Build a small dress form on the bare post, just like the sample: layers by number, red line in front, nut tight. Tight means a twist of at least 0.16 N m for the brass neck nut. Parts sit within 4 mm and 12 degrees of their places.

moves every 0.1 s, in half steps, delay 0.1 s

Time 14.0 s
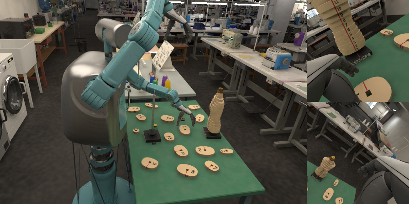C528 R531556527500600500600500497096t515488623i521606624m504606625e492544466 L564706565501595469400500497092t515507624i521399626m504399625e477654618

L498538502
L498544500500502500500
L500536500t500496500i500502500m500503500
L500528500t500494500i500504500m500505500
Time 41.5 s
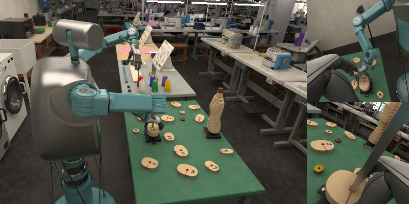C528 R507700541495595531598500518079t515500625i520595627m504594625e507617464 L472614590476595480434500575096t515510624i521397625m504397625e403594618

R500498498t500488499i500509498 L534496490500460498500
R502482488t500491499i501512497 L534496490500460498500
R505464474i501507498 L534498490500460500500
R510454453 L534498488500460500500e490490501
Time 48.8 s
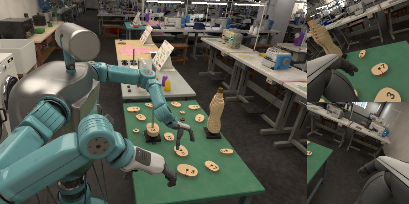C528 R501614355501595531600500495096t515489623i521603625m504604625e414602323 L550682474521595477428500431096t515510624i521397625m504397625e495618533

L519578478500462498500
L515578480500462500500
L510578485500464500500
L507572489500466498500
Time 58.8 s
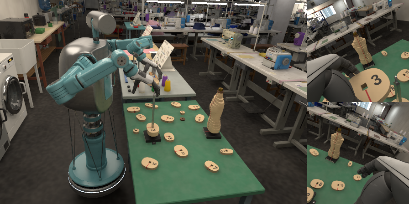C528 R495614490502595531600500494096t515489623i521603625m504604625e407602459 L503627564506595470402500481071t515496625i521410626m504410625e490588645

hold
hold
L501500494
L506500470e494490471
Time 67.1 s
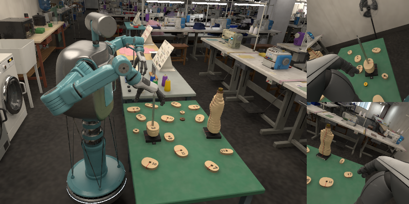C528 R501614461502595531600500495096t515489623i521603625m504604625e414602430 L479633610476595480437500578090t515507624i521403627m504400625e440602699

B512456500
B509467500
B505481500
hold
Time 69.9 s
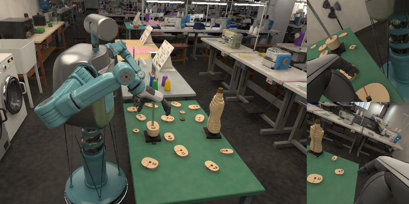C528 R504614446502595531600500495096t515489623i521603625m504604625e417602415 L470705628470595491474501597090t515507624i521403627m504400625e438611685

L500526500
L500510500
hold
hold
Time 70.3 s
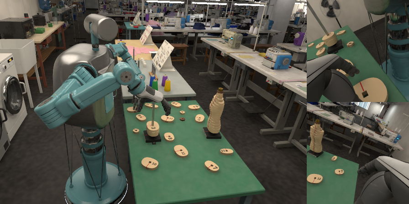C528 R504614446502595531600500495096t515489623i521603625m504604625e417602415 L470708628470595492474500597090t515507624i521403627m504400625e439613684

L500498500500502500500
hold
hold
L508510501500502500500
L514520504500504500500
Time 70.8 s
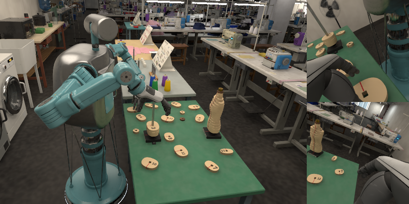C528 R504614446502595531600500495096t515489623i521603625m504604625e417602415 L471709629470595492475500597090t515507624i521403627m504400625e440614684

L512528503500504500500
L504530501t500498500i500496499m500503500
L500526500t500495500i500498499m500505500
L500520502
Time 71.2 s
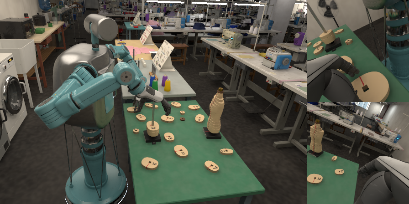C528 R504614446502595531600500495096t515489623i521603625m504604625e417602415 L472714629470595492477500597088t515505625i521401626m504402625e443618682

L500510500t500496500i500501499m500503500
Li500503499
hold
Lt500496500i500501500m500502500
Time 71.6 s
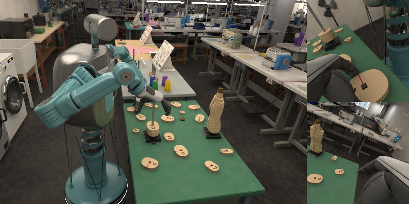C528 R504614446502595531600500495096t515489623i521603625m504604625e417602415 L472715629470595492477501597081t515501625i521404625m505404625e443619682

Lt500485501i500507502m500507500
Lt501473499i500515502m500511500
Lt502467496i499522500m500514499
Lt502471495i499520499m500512499
Lt502471495i499522499m500514499
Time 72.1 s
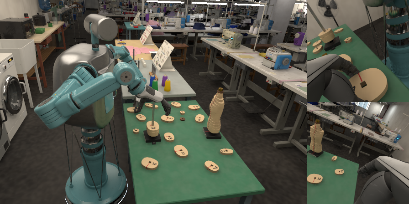C528 R504614446502595531600500495096t515489623i521603625m504604625e417602415 L472715629470595492477501597066t515490625i521409626m505409625e443619682

Lt502470495i500522499
hold
hold
L500480500
L500454500502502500500
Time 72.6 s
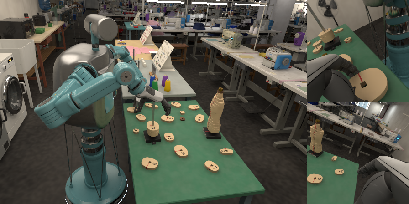C528 R504614446502595531600500495096t515489623i521603625m504604625e417602415 L472715629470595492477501597066t516491625i521410626m505410625e442618683

L503430492500512500500
L504416484500524500500
L508408471500532500500
L511406457500536502500
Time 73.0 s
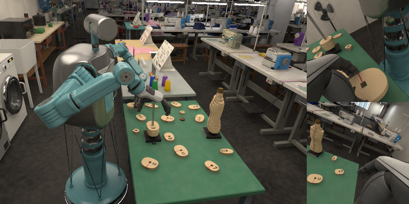C528 R504614446502595531600500495096t515489623i521603625m504604625e417602415 L473700627470595496488500599066t516491625i521410626m505410625e440612684

L515410443500538502500e537502491
L518416436500538502500e554508485
L519420432500538500500
L519424430500538502500
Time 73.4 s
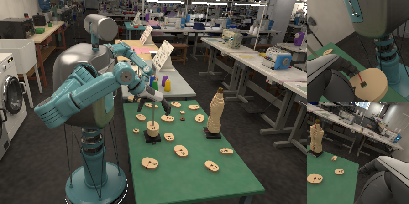C528 R504614446502595531600500495096t515489623i521603625m504604625e417602415 L476682616470595505516500599066t516491625i521410626m505410625e450613681

L519426426500538502500
L520426424498538502500
L520428422498538500500
L520428422500538500500e598496428
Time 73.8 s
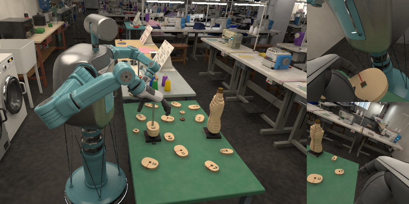C528 R504614446502595531600500495096t515489623i521603625m504604625e417602415 L480666601472595513542500591066t516491625i521410626m505410625e469616671

L520428422500538500500e597486416
L520430422500538500500e590480409
L520430422500538500500t501469495i499520499
L520428424500538502500
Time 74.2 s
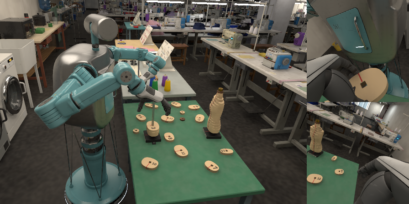C528 R504614446502595531600500495096t515489623i521603625m504604625e417602415 L484651585477595521566500575066t516491625i521410626m505410625e488612652

L519428426500538502500
L517430428498536500500
L516436436498532500500
L513444445500528500500
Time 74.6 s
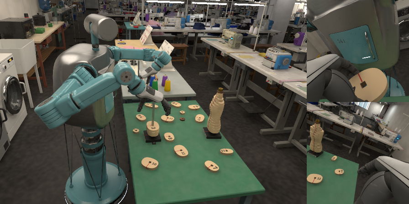C528 R504614446502595531600500495096t515489623i521603625m504604625e417602415 L488636569483595526583500555066t515491625i521410626m505410625e499606631

L509454457500524500500e514464433
L508464469500518498500
L504480484
hold
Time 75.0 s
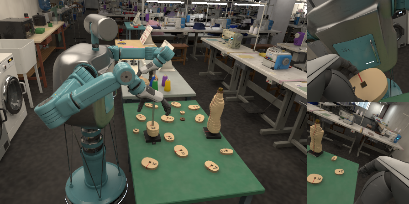C528 R504614446502595531600500495096t515489623i521603625m504604625e417602415 L490627561487595528591500542066t515491625i521410626m505410625e501600619

L500500500
hold
hold
B503498495
B513493481
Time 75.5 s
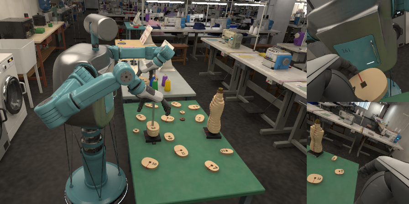C528 R504614445502595531600500494096t515489623i521603625m504604625e417602414 L491627561488595528591500541066t515491625i521410626m505410625e501600619

B526484463
B536477449
B540473443
B539474445
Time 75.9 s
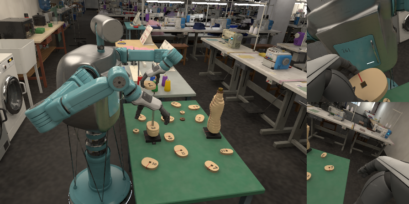C528 R502614422506595530598500480096t515489623i521603625m504604625e411602404 L505627538491595530596500528066t515491625i521410626m505410625e523600595

L498498502 B532479454
B520487470
Lt500469494
hold
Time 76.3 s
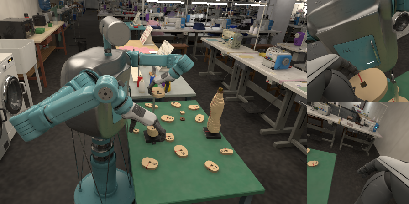C528 R498615406509595530596500471096t515489623i521603625m504604625e406602397 L512627521494595531598500519066t515491625i521410626m505410625e536600576

hold
hold
hold
hold
